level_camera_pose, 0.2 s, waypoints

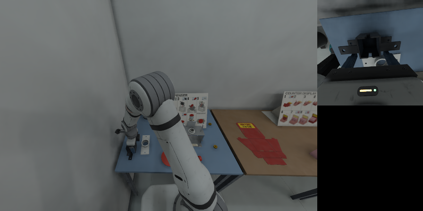R -165 676 393, 0 100 0, 2 0 100, 80. Base. Camera 728, 0 63 78, 100 0 0
R459669348500600500502500600080 B500500500

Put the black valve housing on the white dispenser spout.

R459669348500600500502500600040
